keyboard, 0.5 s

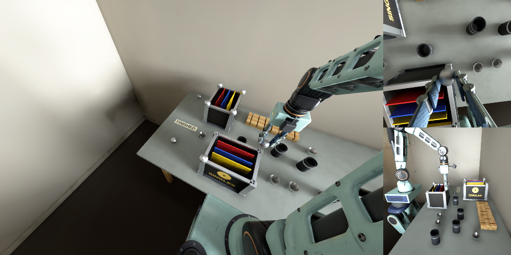R 327 470 296, 0 100 1, 93 0 -37, 35. Base. Head 28 52. Camera 698, 0 79 62, 100 0 0

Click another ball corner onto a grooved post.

> a6 f2 s13 k1 x35
